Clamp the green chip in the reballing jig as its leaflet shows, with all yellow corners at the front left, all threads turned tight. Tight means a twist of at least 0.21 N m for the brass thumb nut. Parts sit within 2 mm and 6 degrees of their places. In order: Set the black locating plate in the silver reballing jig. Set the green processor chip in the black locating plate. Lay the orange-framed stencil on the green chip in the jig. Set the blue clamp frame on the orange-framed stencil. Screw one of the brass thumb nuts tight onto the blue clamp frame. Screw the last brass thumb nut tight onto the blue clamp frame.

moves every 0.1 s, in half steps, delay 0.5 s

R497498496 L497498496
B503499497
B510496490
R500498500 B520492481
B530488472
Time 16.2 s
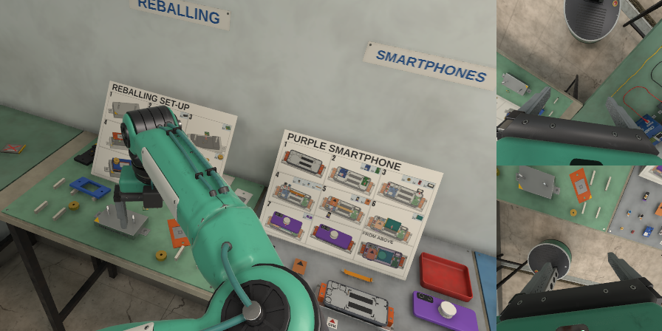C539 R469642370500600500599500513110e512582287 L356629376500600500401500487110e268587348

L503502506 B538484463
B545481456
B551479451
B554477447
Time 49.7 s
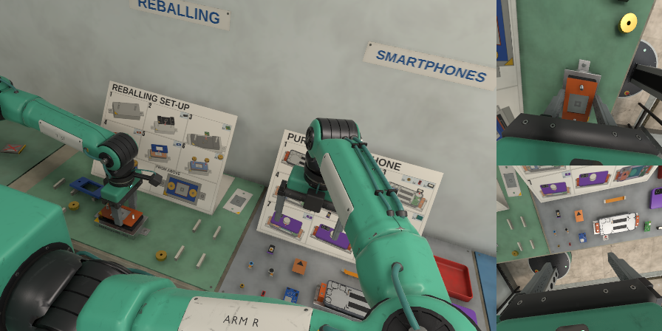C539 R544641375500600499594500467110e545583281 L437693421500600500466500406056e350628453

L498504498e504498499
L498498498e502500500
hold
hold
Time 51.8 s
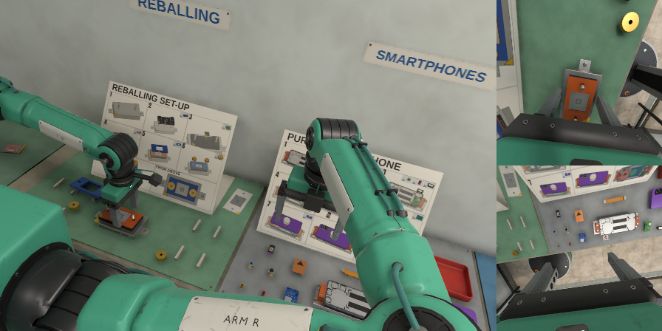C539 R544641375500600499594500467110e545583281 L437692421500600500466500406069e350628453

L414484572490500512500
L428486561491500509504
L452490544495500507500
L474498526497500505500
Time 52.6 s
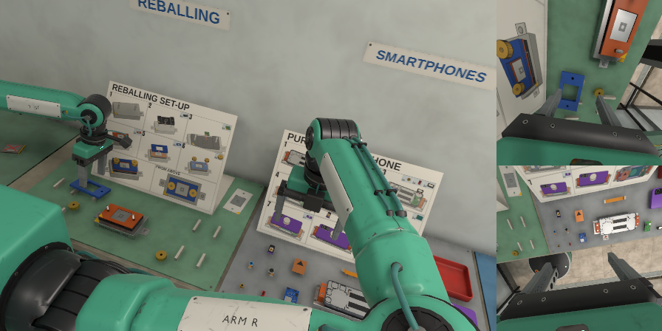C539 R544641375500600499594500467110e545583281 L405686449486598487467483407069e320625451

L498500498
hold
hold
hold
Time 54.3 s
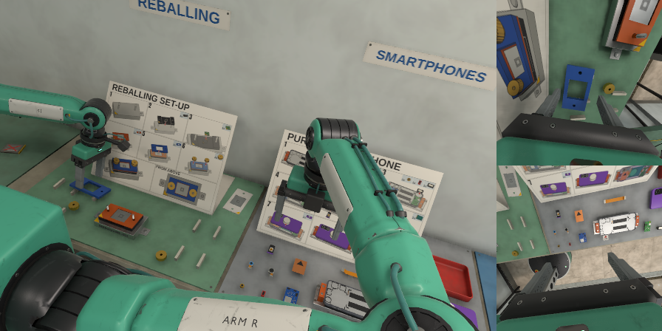C539 R544641375500600499594500467110e545583281 L402693453483597483465478409073e319627451

L498498498500500500472
hold
hold
hold
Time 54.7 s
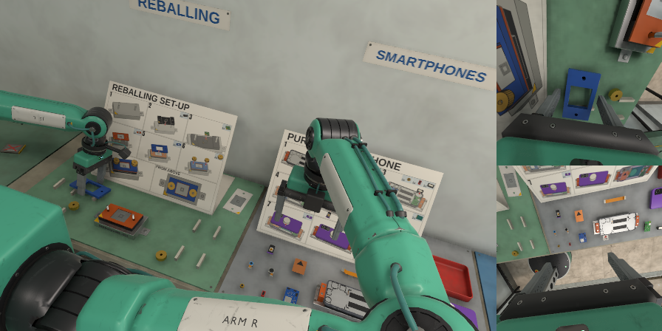C539 R544641375500600499594500467110e545583281 L402700453483597484465479409073e319631451

hold
hold
L498482498
L500464498
L505448491502500498500
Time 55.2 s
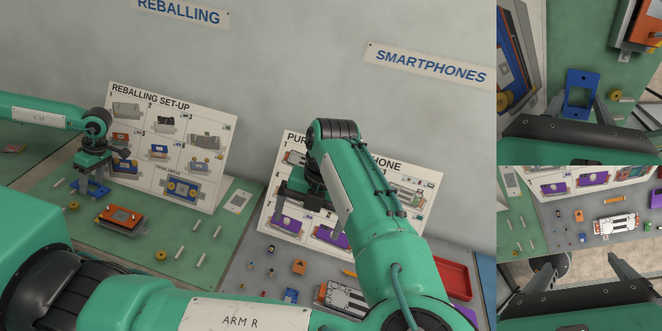C539 R544641375500600499594500467110e545583281 L402700453483597483465478409056e319631451

L517444479504500497500
L538454458507498495500
L561474436509498491500
L577482421512498488500
L584484414512498486500e572488509
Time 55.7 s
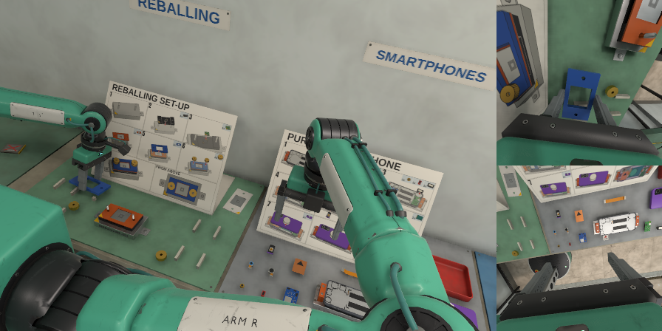C539 R544641375500600499594500467110e545583281 L402695453483597484465479409055e319629451

L582484417512498486500e578488508
L573488424512498488500
L552500444509500491500
L533508463505500493500
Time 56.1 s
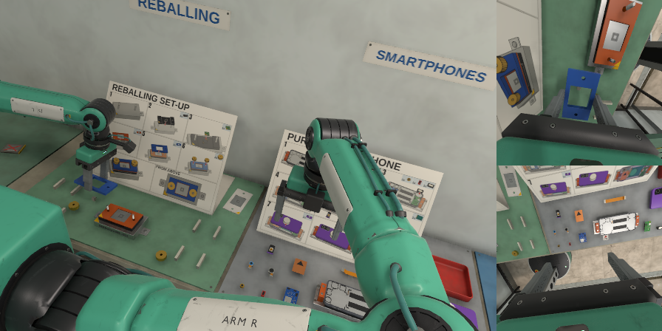C539 R544641375500600499594500467110e545583281 L410687444488599488465485407055e324625452

L512506484
hold
L498498498
hold
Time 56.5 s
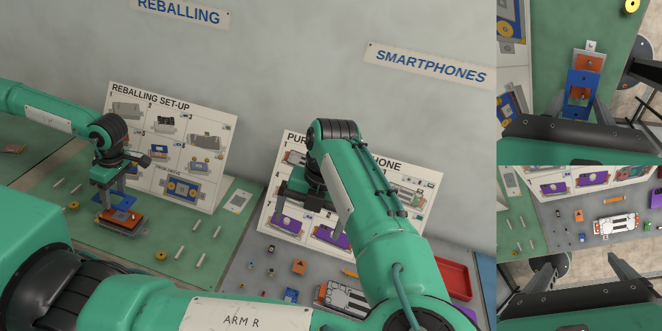C539 R544642375500600499594500467110e545583281 L430684425498600499466498406055e341623454

hold
hold
L496500501
L496504501
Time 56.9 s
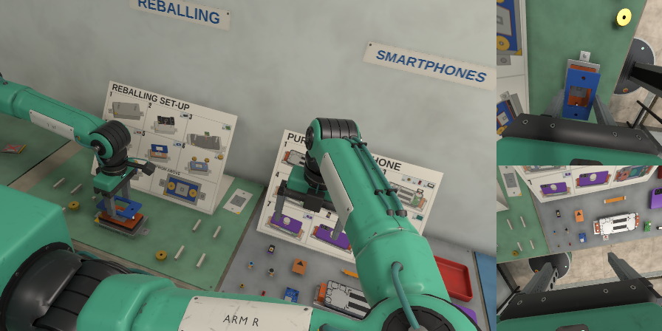C539 R544641375500600499594500467110e545583282 L433685422500600500466500406055e346624454

L498506498
L498506498
L498506500502500500500
L498508500
L498508498
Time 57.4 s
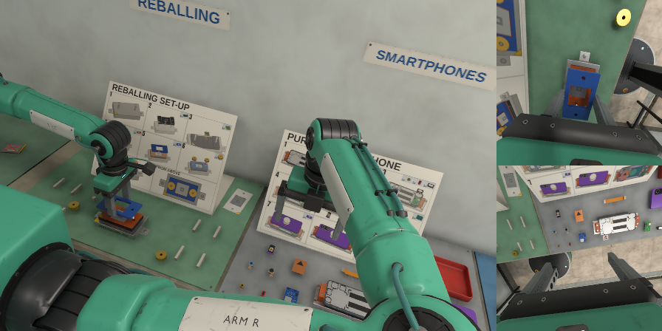C539 R544641375500600499594500467110e545583281 L433686422499600500466500406055e346624454

L498508498
L498510498
L498510498
L498508498
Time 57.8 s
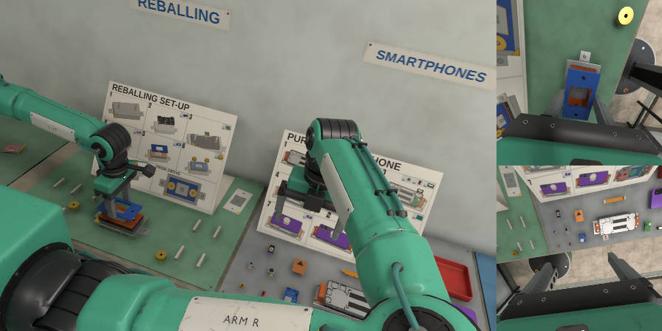C539 R544641375500600499594500467110e545583281 L433687422499600500466500406055e346625454

L498506498
L498504500
L498504500
L498504500
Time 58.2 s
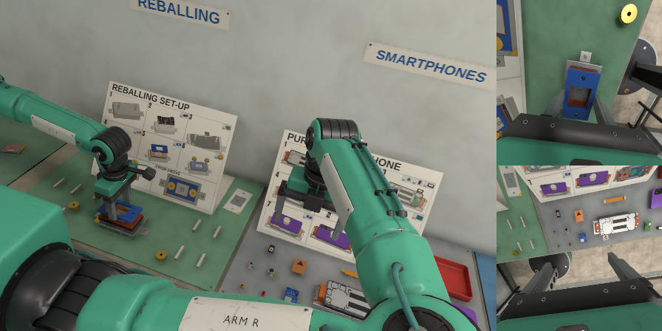C539 R544641375500600499594500467110e545583281 L433690422499600501466500406055e346626454

L498498498
hold
hold
hold
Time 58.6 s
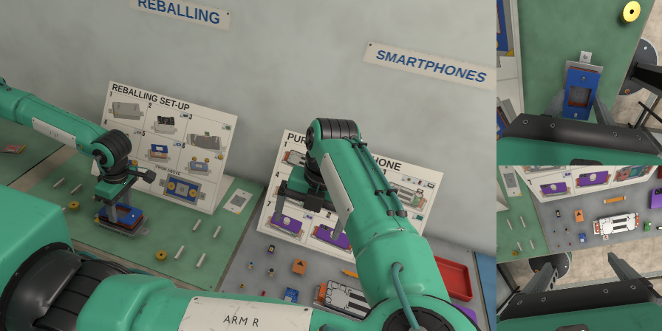C539 R544641375500600499594500467110e545583281 L433692422499600500466500406055e346628454

hold
hold
L496498501
L494500501
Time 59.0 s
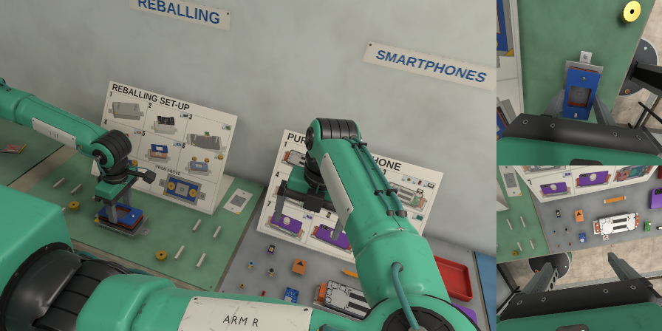C539 R544642375500600499594500467110e545583281 L433692422500600500466500406055e346628454

hold
L498500498
hold
L500500498
L500498500
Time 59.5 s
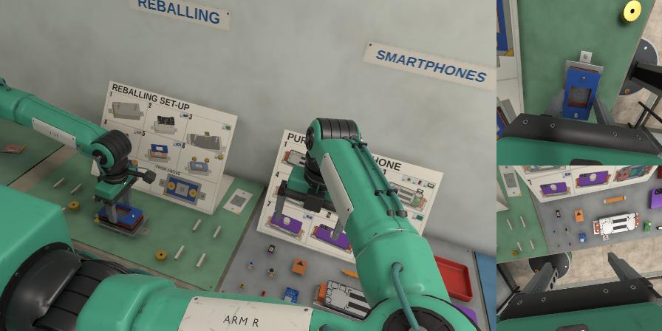C539 R544641375500600499594500467110e545583281 L433692422499600500466500406055e346628454

L498498500
hold
hold
hold
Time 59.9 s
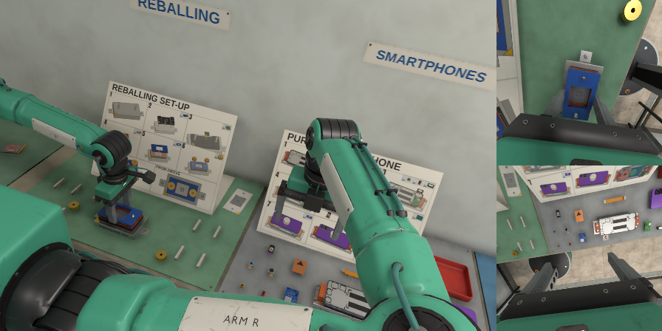C539 R544641375500600499594500467110e545583281 L433692422500600500466500406055e346628454

hold
L496498499
L496500499
L498502498
L498504498
L498504498
L498506498
L498506498
L498506498500500498500
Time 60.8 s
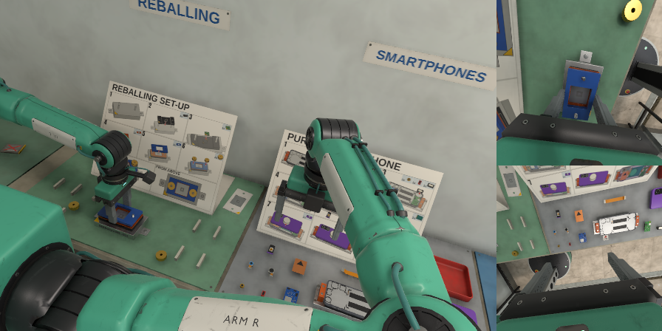C539 R544641375500600499594500467110e545583281 L433692422500600501466500406055e346628454

L498498498
hold
hold
hold
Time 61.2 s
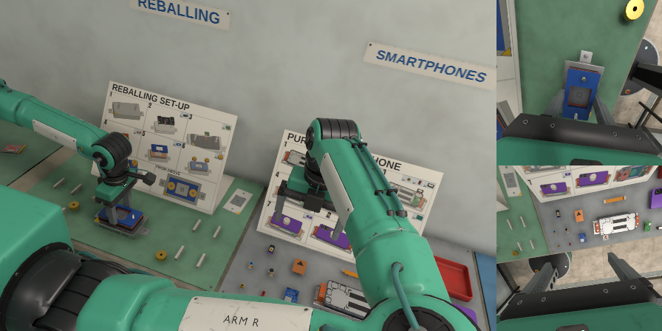C539 R544641375500600499594500467110e545583281 L433694422499600500466500406056e346629454

hold
L498498498500500500500
L498498498500500500513
hold
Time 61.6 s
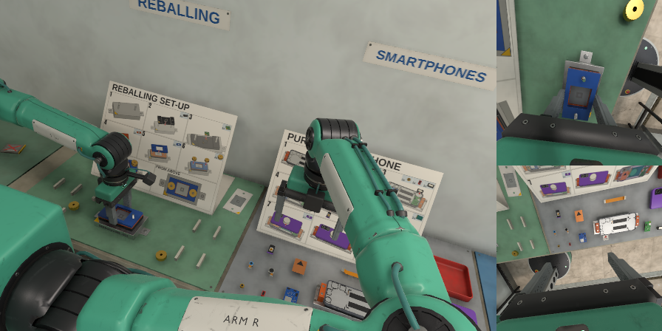C539 R544641375500600499594500467110e545583281 L433694422500600500466500406055e346629454

hold
hold
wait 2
L498484500
L496468501500498500500
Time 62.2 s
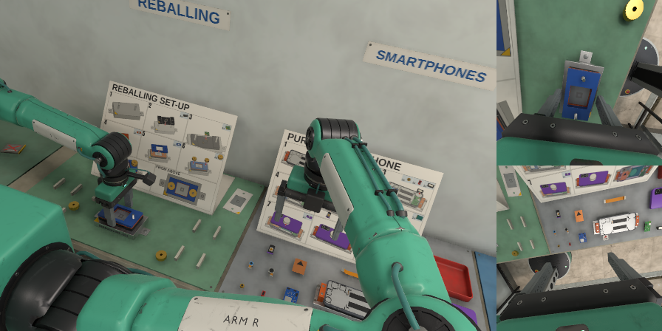C539 R544641375500600499594500467110e545583281 L433693422500600500466500406068e346629454

L486460502500490500500
L473460506500476498500
L448480514500448498500
L423502524500424500476
L405516529500406500500
L398520532500398500500
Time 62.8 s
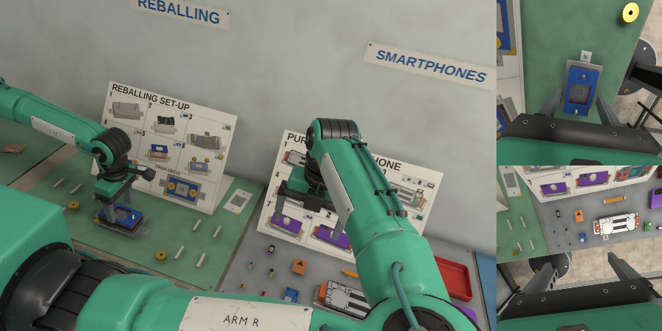C539 R544641375500600499594500467110e545583281 L433689422500600500468500405068e346627454

L399520530500398500500e391510476
L411520526500410500500e409506473
L434524518500434500500
L459524512500458502500
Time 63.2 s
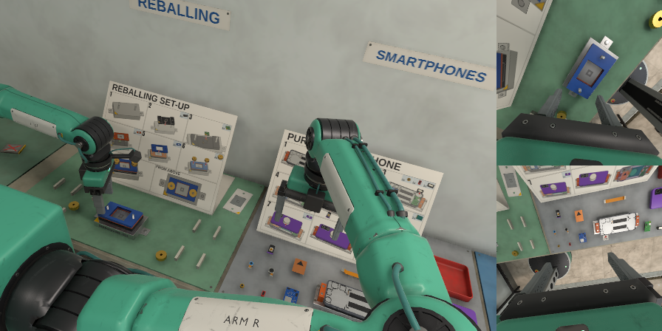C539 R544641375500600500594500467110e545583281 L420687427500600500511500401056e333625453

L481512505500480502500
L494504501
hold
hold
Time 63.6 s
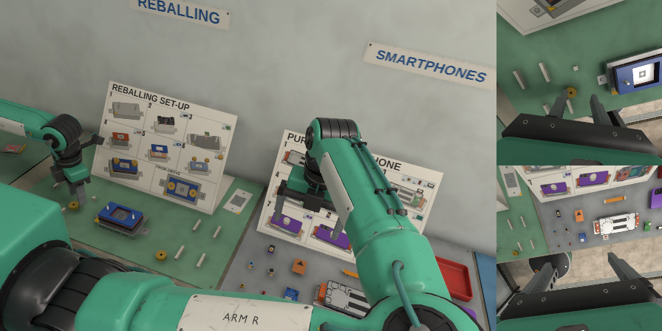C539 R544642375500600499594500467110e546582281 L400692433501600500573499432044e310628449

L498504498500490500500
L497510496500478500500
L499520496502468500500
L499528496502464500500
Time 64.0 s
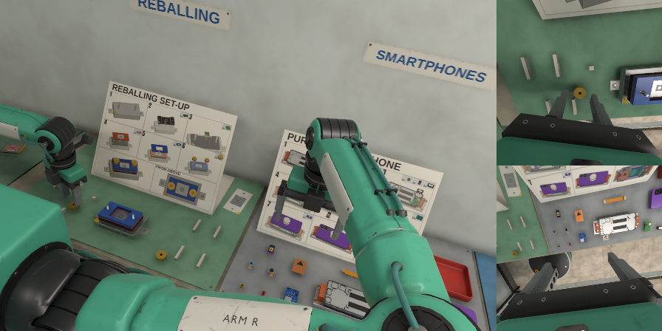C539 R544641375500600499594500467110e546583281 L396694434500600500582500443044e304630446

L497528496500476500500
L497520496500490500500
L498510498
L498502498500500498472
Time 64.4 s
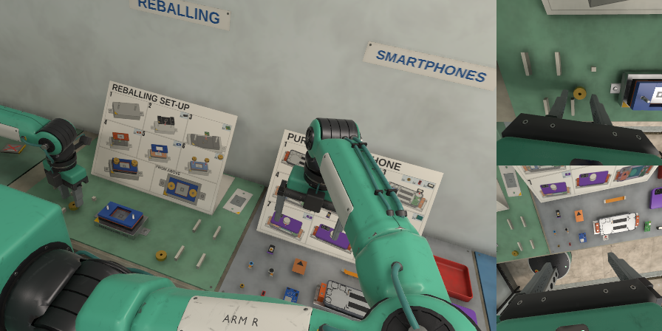C539 R544641375500600499594500467110e545583281 L396696434500600500588500452044e305631446

hold
hold
hold
hold
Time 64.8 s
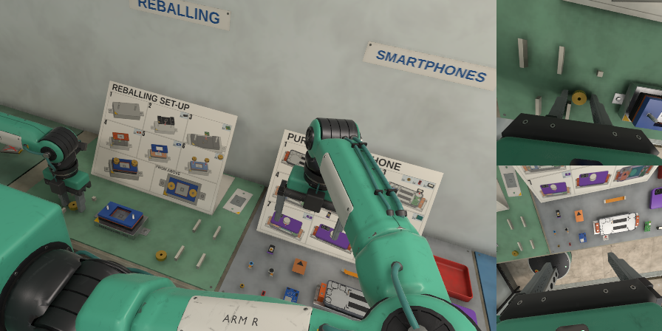C539 R544641375500600499594500467110e545583281 L397701433500600500594500466044e305634446

hold
L498484500
L500466500500498500500
L506450497500490500500
L513444492500478500500
L533452489500454500500e543474516
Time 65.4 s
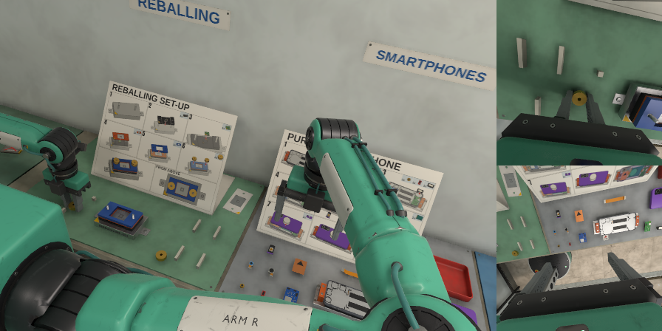C539 R544641375500600499594500467110e545583281 L397701433500600500594500466027e305635446

L552468484500428502500
L568476480500408500500
L576476478502398500500
L571480477502398500500
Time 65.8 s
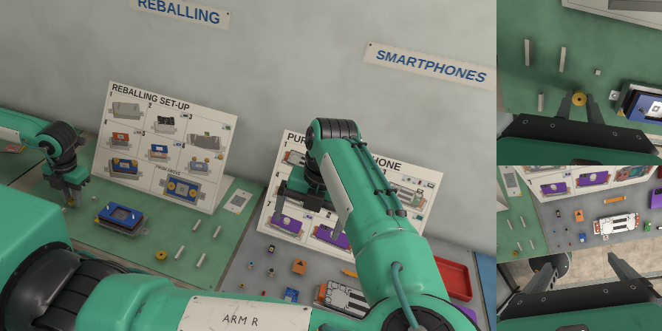C539 R544641375500600499594500467110e545583281 L397695433500600500595500469027e305632447

L564484480500408498500
L546494485500432498500
L527504490500458500500
L509506495500480500500
